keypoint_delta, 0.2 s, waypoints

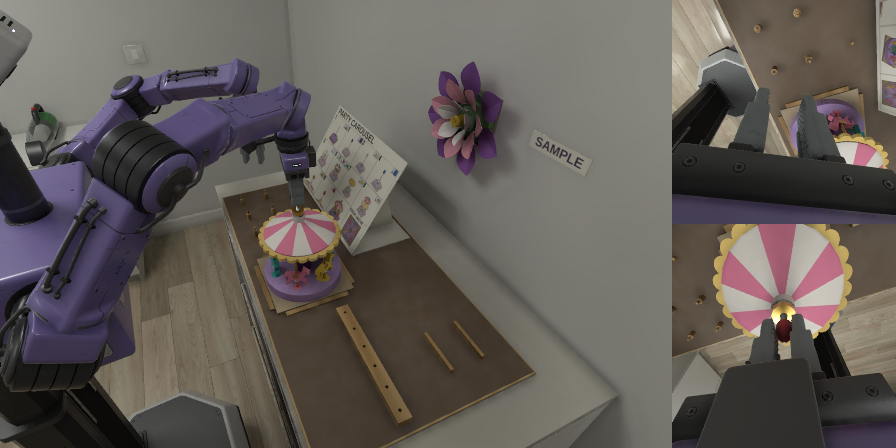R -92 489 708, 0 100 0, 25 0 -97, 17. L -225 502 912, 0 100 0, 99 0 -11, 30. Camera 755, 0 63 78, 100 1 0

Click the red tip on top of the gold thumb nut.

R500509500504501485496501517 L500500500
